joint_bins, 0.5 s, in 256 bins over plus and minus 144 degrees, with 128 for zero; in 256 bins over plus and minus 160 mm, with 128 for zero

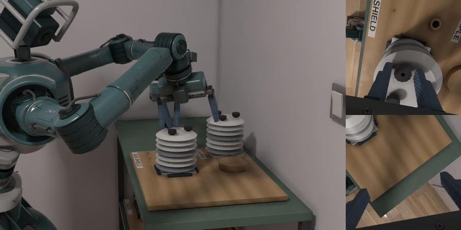R joints 106 74 -76 109 -77 93 154, 435 -326 241, 33 22 -92, 87 -46 20, 110. L joints 107 4 -92 79 107 -92 165, 440 -58 159, 0 -1 -100, 100 -2 0, 34. Torso joints 323. Base. Camera 77 -1545 582, 24 94 -25, 97 -24 0

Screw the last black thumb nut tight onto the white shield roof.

128 128 128 128 128 128 128 255 127 128 129 128 127 127 106 29 128 128 128 128
